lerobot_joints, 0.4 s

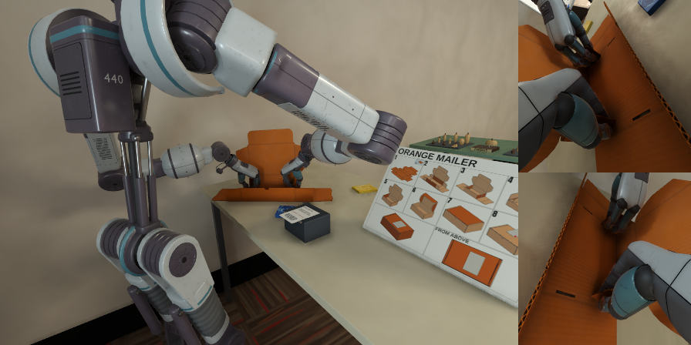R joints 53 40 -69 88 79 -46 -61, 660 -102 30, 28 -2 -96, 0 100 -2, 2, tips 18 46 153, 25 68 154, 6 69 154. L joints 24 34 -40 107 32 -55 -26, 595 106 23, 32 17 -93, -47 88 0, 0, tips 20 -47 152, 26 -63 152, 6 -63 154. Torso joints 568. Base. Camera -433 -581 481, 82 50 -29, 50 -86 -9
{"right_j1.pos": 53.2, "right_j2.pos": 40.3, "right_j3.pos": -68.8, "right_j4.pos": 88.5, "right_j5.pos": 79.2, "right_j6.pos": -46.2, "right_j7.pos": -61.0, "right_grip.pos": 2, "right_thumb_x.pos": 17.7, "right_thumb_y.pos": 46.2, "right_thumb_z.pos": 152.9, "right_index_x.pos": 25.2, "right_index_y.pos": 68.0, "right_index_z.pos": 154.2, "right_middle_x.pos": 6.4, "right_middle_y.pos": 68.9, "right_middle_z.pos": 154.2, "left_j1.pos": 23.6, "left_j2.pos": 34.3, "left_j3.pos": -39.9, "left_j4.pos": 106.7, "left_j5.pos": 32.3, "left_j6.pos": -54.5, "left_j7.pos": -25.8, "left_grip.pos": 0, "left_thumb_x.pos": 20.1, "left_thumb_y.pos": -46.5, "left_thumb_z.pos": 152.0, "left_index_x.pos": 25.9, "left_index_y.pos": -63.4, "left_index_z.pos": 152.3, "left_middle_x.pos": 6.3, "left_middle_y.pos": -63.3, "left_middle_z.pos": 154.0, "t1.pos": 568.2, "forward.pos": 0.0, "left.pos": 0.0, "turn_left.pos": 0.0}

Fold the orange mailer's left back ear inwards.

{"right_j1.pos": 53.6, "right_j2.pos": 40.2, "right_j3.pos": -68.7, "right_j4.pos": 88.2, "right_j5.pos": 79.2, "right_j6.pos": -46.5, "right_j7.pos": -61.0, "right_grip.pos": 19, "right_thumb_x.pos": 20.4, "right_thumb_y.pos": 34.5, "right_thumb_z.pos": 153.1, "right_index_x.pos": 26.6, "right_index_y.pos": 80.9, "right_index_z.pos": 154.5, "right_middle_x.pos": 6.3, "right_middle_y.pos": 82.5, "right_middle_z.pos": 153.3, "left_j1.pos": 23.6, "left_j2.pos": 34.0, "left_j3.pos": -40.2, "left_j4.pos": 105.0, "left_j5.pos": 32.1, "left_j6.pos": -53.7, "left_j7.pos": -26.4, "left_grip.pos": 0, "left_thumb_x.pos": 25.0, "left_thumb_y.pos": -74.3, "left_thumb_z.pos": 140.5, "left_index_x.pos": 28.4, "left_index_y.pos": -48.0, "left_index_z.pos": 145.8, "left_middle_x.pos": 6.8, "left_middle_y.pos": -53.5, "left_middle_z.pos": 149.0, "t1.pos": 567.1, "forward.pos": 0.1, "left.pos": -0.1, "turn_left.pos": 0.0}
